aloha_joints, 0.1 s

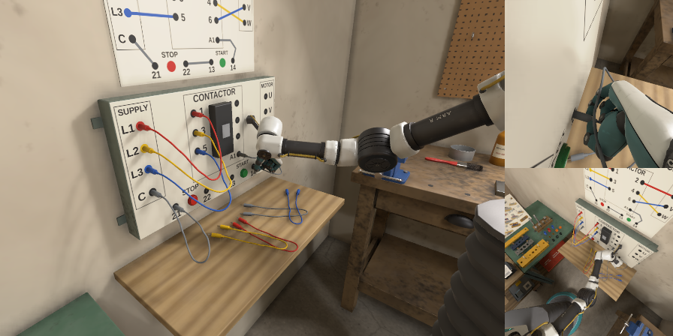R joints 31 41 54 3 -85 131, 431 -695 122, 45 -20 -87, -75 -61 -25, 0, tips 12 37 104, 20 55 108, 7 45 63, -10 43 56, -22 42 51. Torso joints 448. Base. Camera 598 222 549, -14 -90 -41, -99 16 -2
[0.543, 0.717, 0.941, 0.048, -1.482, 2.284, 0.00, 0.012, 0.037, 0.104, 0.020, 0.055, 0.108, 0.007, 0.045, 0.063, -0.010, 0.043, 0.056, -0.022, 0.042, 0.051, 0.448, 0.000, 0.000, 0.000]

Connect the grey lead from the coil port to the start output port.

[0.532, 0.720, 0.959, 0.057, -1.487, 2.285, 0.01, 0.018, 0.033, 0.106, 0.019, 0.060, 0.107, 0.006, 0.046, 0.070, -0.010, 0.040, 0.064, -0.022, 0.041, 0.056, 0.448, 0.000, 0.000, 0.000]
